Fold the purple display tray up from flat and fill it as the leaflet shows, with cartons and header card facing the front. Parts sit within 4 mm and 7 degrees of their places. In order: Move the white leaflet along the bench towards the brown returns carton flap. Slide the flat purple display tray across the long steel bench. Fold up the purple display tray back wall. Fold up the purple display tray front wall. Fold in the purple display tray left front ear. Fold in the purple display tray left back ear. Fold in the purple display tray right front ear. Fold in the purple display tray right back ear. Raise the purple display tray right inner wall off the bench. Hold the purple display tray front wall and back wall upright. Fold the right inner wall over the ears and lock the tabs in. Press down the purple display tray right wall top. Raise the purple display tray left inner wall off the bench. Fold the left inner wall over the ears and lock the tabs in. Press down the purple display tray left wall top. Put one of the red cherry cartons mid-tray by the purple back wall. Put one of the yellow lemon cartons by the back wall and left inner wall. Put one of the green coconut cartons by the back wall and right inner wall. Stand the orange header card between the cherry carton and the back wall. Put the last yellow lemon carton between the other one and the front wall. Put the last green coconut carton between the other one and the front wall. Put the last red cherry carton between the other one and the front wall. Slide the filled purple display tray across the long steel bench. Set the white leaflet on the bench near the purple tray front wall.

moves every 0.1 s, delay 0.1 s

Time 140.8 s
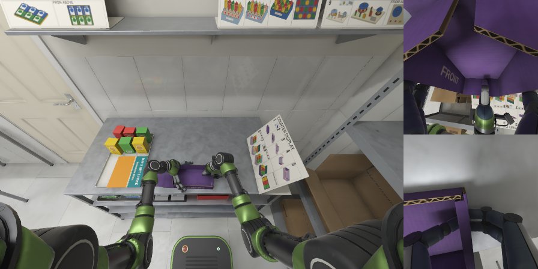C550 R520727349514599503599487496004t500481627i512502629m488502628e551658264 L479716343569570481526500596126t500595633i512413638m488422644e445660253 E500550

Lt500494503i500504502m500503501
Lm500503502
Lt500496503i500504503m500504502
R499506498t500503500 Lt500498502i500502502m500501501
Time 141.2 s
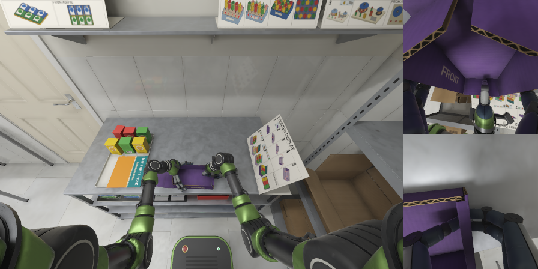C550 R520727349514599503599486497004t500482626i512503629m488503629e551658264 L479716343569570481526500596126t500591634i512415639m488424645e445660253 E500550

R499504498t500501500i500497499m500497499 Lt500499501i500501501
R499502498t500499500i500499500m500499500 Lt500499500m500498499
R499494498500500497500t500498500i500501500m500501500
R500482498500500493500t500497500i500503500m500502500 Lt500499500m500498499
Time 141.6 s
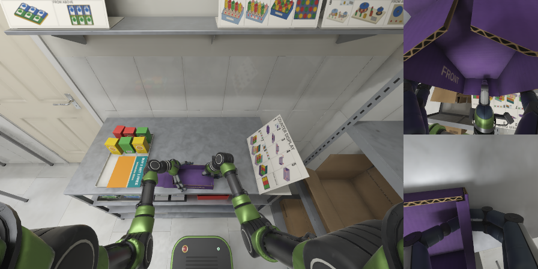C550 R520727348514599503599486497006t500481626i512504629m488504629e551658263 L479716343569570481526500596126t500592634i512415640m488424645e445660253 E500550

R500470498500500489500t500496500i500504500m500504500 Lt500501500
R501462499500501487500t500493501i500511500m500511500 Lt500501500i500501501
R503459499499501485500t500494502i500515501m500516501
R505458499499501483500t500497502m500513501
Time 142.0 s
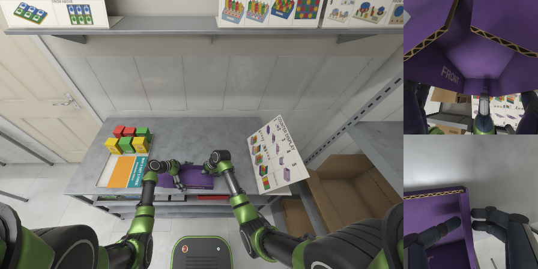C551 R520718348524597503597476496019t500475627i512511629m488511629e550658263 L480716343569570481526500596126t500593634i512414640m488423645e445660252 E500550

R508464499499501484500t500501502
R511476499499501487500t500504501
R511492499499500491500t500505500
R509505499500500495500t500503500
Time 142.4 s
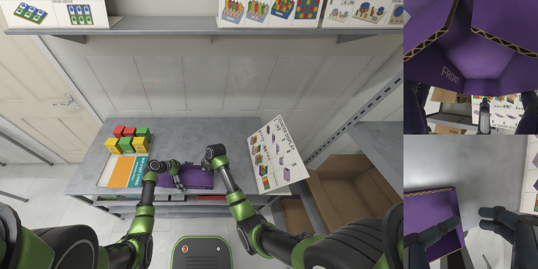C551 R523708348540592502592460496028t500475629i512521630m488521630e548658265 L480716343569570481526500596126t500593634i512414640m488423645e445660252 E500550

R505515499
R502521499
R501520498
R501515498t500498502
